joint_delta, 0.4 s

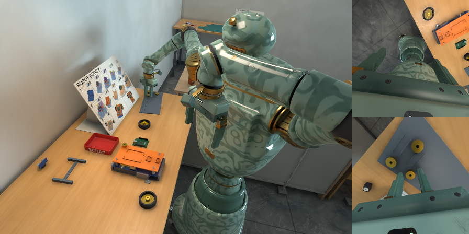R joints 74 123 -111 98 -94 55 -66, 107 -658 26, 0 -1 -100, -33 94 -1, 33. L joints 143 33 -98 121 162 -104 117, 333 102 350, 0 0 -100, 0 -100 0, 110. Torso joints 292. Base. Camera 682 445 728, -49 -66 -57, -84 54 9

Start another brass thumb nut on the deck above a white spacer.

R516503494501486510502467 L498500500501498501500500 T501 B500500500
